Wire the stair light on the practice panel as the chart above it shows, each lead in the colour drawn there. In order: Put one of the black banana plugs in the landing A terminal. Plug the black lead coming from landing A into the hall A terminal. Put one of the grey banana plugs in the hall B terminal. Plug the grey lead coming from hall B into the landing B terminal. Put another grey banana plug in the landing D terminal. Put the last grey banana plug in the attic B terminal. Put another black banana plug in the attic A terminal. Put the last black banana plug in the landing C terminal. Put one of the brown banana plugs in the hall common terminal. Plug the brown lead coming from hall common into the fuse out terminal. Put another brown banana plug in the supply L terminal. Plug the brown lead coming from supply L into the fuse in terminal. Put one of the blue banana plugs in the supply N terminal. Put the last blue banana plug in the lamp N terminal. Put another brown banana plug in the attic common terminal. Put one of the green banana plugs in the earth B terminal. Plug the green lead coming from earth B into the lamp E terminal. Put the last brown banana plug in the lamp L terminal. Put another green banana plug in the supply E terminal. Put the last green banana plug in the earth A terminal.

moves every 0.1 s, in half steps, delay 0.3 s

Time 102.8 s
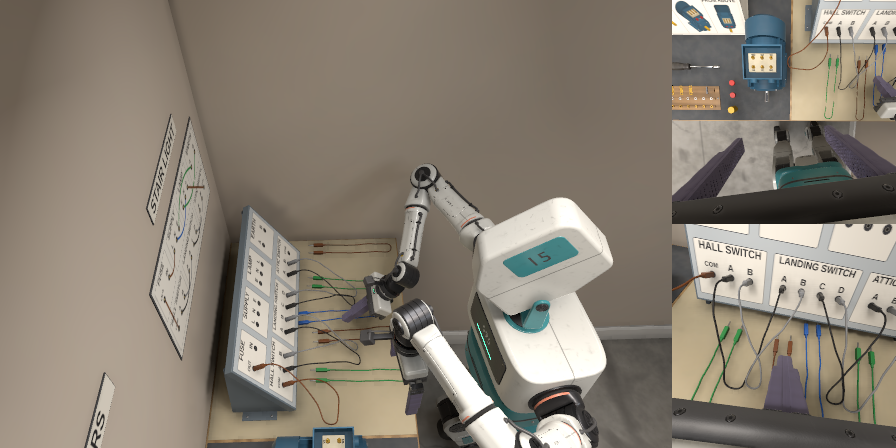C550 R499883480437577494491500600000e560808553 L532803392500600500482500598128e574750331

R458552493e463510477
R466542495
R468532493
R472528491
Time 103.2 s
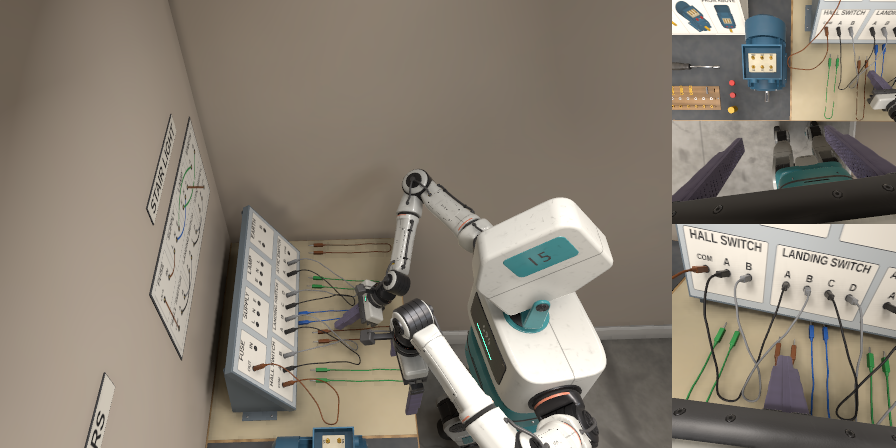C550 R491892478437577494490500600000e553811549 L532803392500600500482500598128e574750331

R478522485
R481514483
R488516488
R496522496
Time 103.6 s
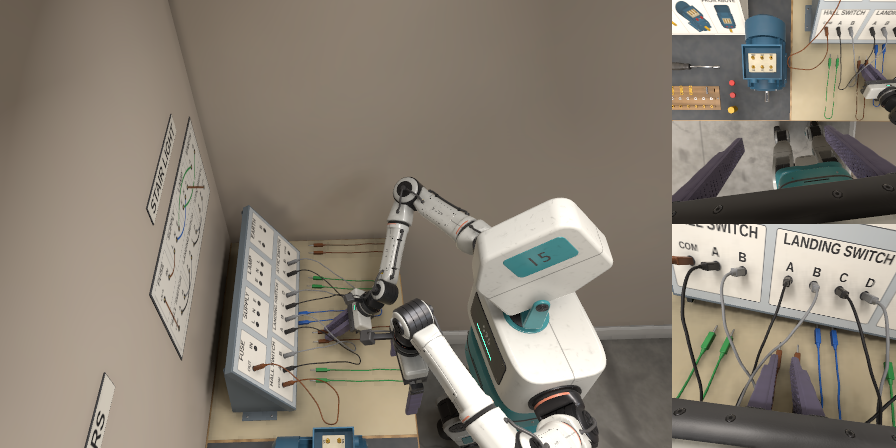C550 R484900476437577494490500600020e547813544 L532802392500600500482500598128e574750331

R498516500
R500504500
hold
R500500500500500500480
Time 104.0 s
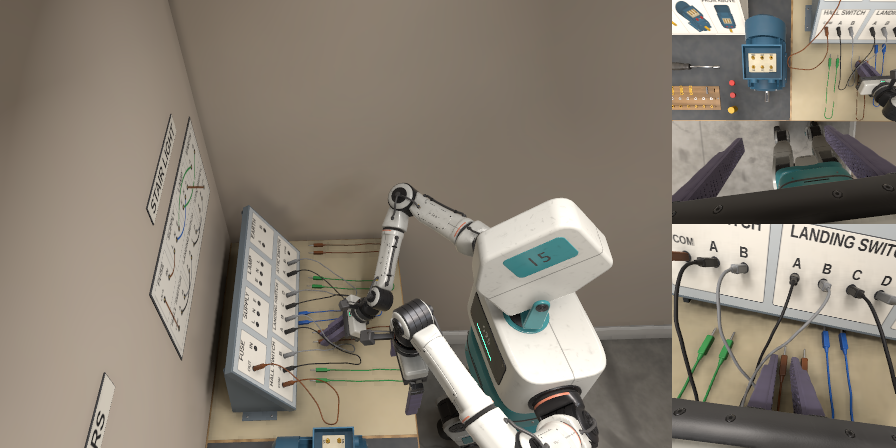C550 R481904474437577494490500600020e544816541 L532803392500600500482500598128e574750331

R500500500
hold
hold
hold
hold
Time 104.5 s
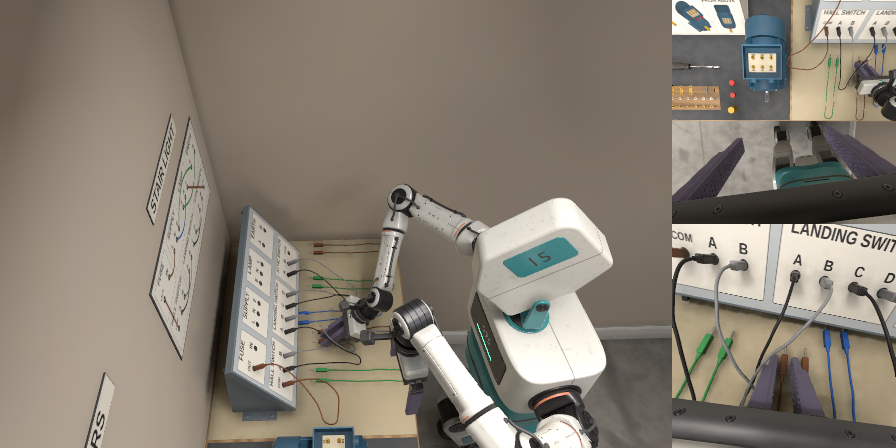C550 R481905474437577494490500600010e544816541 L532803392500600500482500598128e574750331

R504488502
R508474506
R518470513
R531470521
R545454519
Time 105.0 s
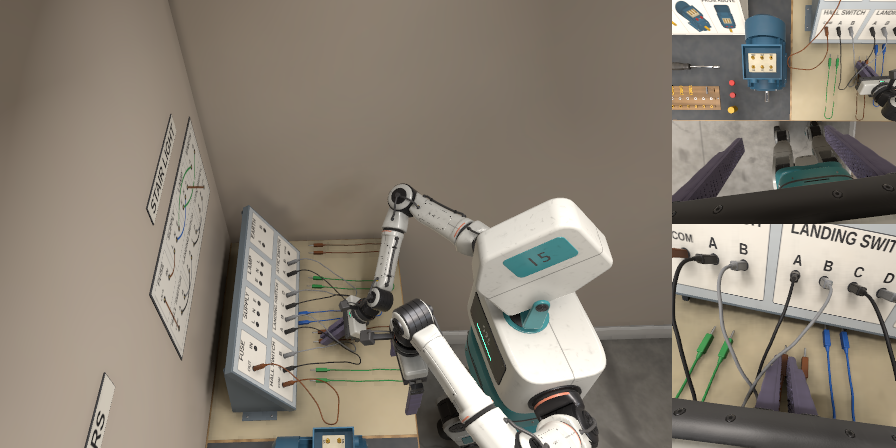C550 R482904474437577494490500600010e544816541 L532803392500600500482500598128e574750331

R554434510
R548426503500500498500e533470523
R532428497500500494500
R494434490502502488500
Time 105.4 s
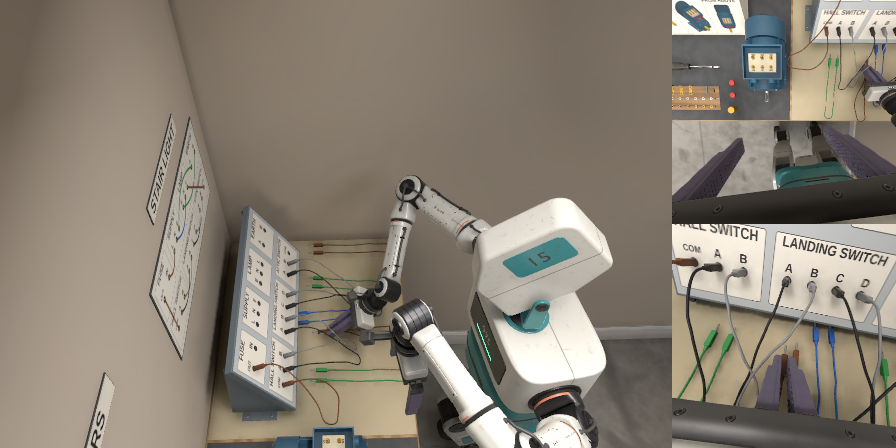C550 R488896477437577493490500599010e551812547 L532803392500600500482500598128e574750331

R459440481503502482500
R435442472503502478500
R423442470501504478500
R421442468501504476500
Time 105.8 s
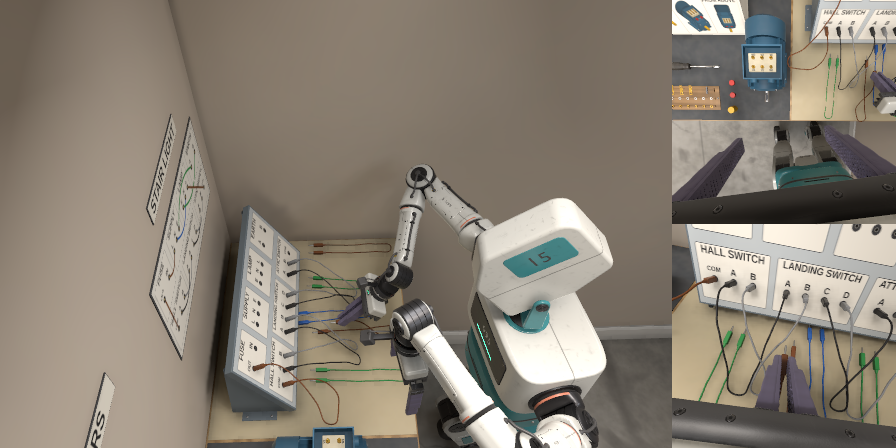C550 R494880477440580494491500600010e555806551 L532802392500600500482500598128e574750331

R421442468501502476500e438462438
R421442468501502478500e442462432
R421442470501504478500e444466422
R423446472501504478500
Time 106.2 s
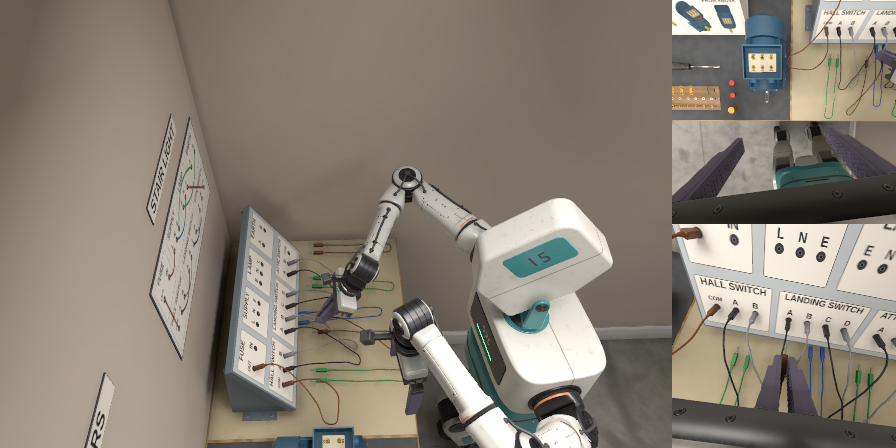C550 R478867471455589497493500600010e542799540 L532803392500600500482500598128e574750331

R423450474501504480500
R429466478500502484500
R436486486500502490500
R448502495502502494500
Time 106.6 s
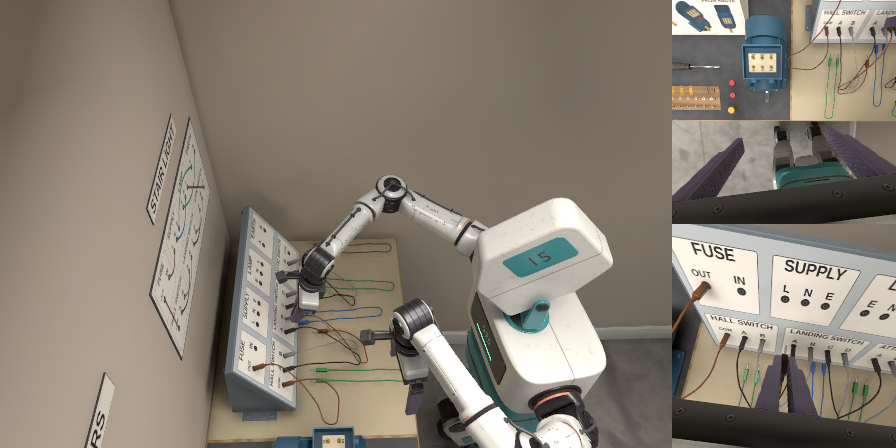C550 R461854464472596498494500600010e529791522 L532803392500600500482500598128e574750331

R464510501502502498500
R480508503
hold
R498500502
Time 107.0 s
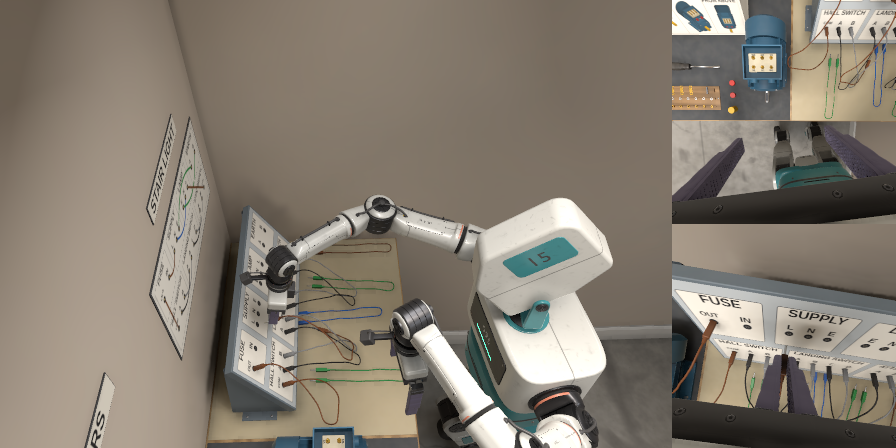C550 R448850460483599499495501600010e521791503 L532803392500600500482500598128e574750331

hold
hold
R500500500500500498500
R498502500
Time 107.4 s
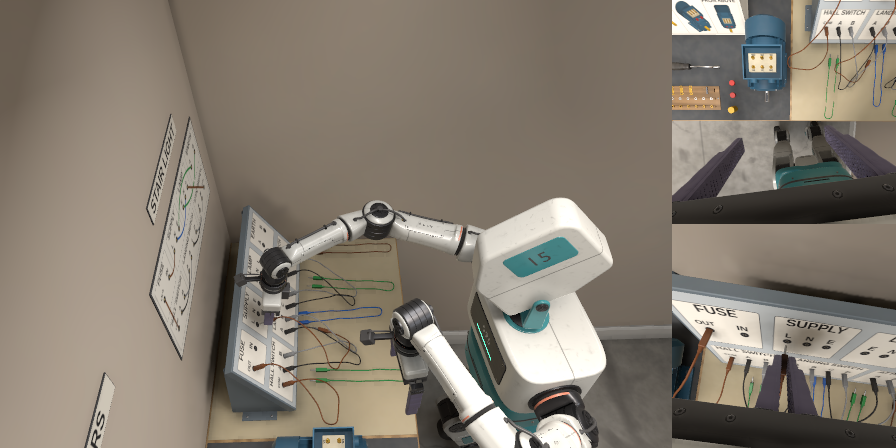C550 R445851460482598499496500600010e520792501 L532803392500600500482500598128e574750331

R496504500
R490506502502502500500
R484508500
R482512499
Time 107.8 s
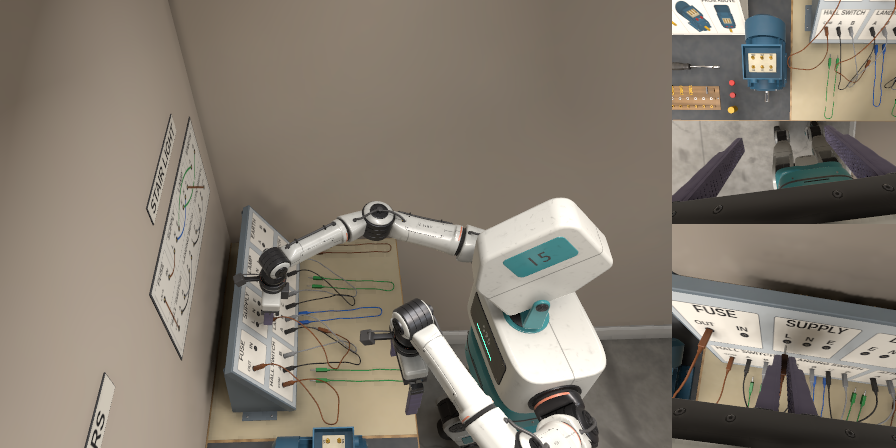C550 R445851460483599499496500600010e520792500 L532803392500600500482500598128e574750331

R480512499
R478514501500500502500
R476516501500500506500
R476516501500500508500
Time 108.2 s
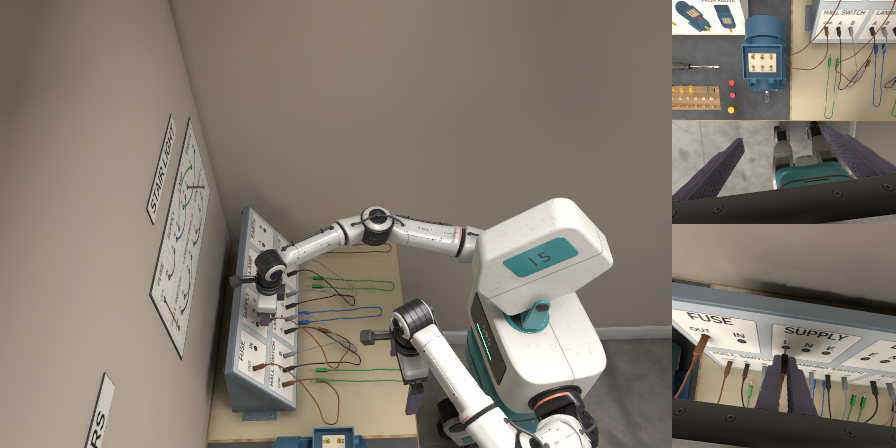C550 R442853460484599500497499600010e519793495 L532802392500600500482500598128e574750331

R482514501
hold
hold
R492506500500500502500
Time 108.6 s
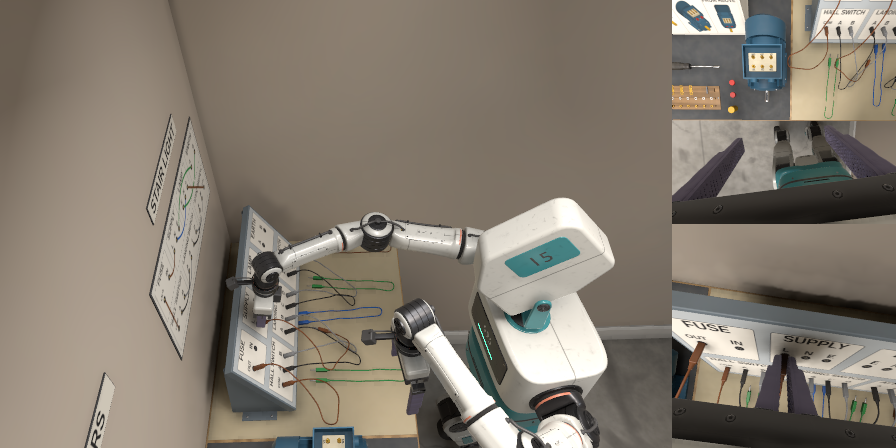C550 R440854460482598500497499600010e519794493 L533802392500600500482500598128e574750331

R500500502500500500500
R502500500
R502500500498500500514
R502500500
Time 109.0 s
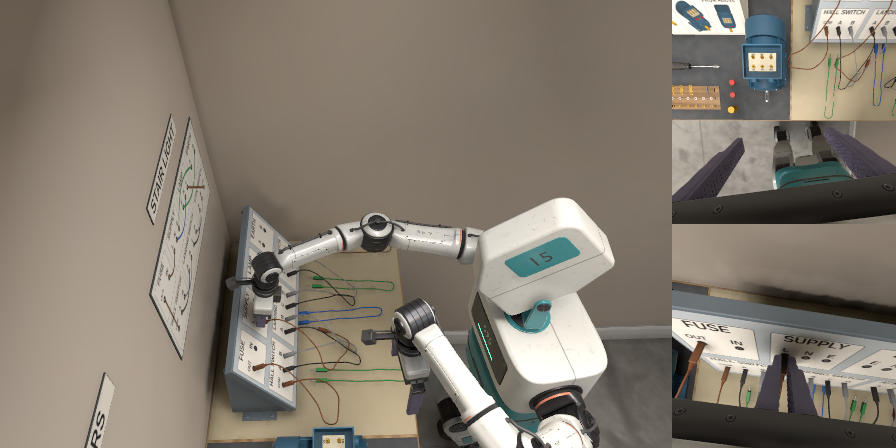C550 R440854460483599500496499600010e519794492 L532803392500600500482500598128e574750331

hold
hold
hold
hold
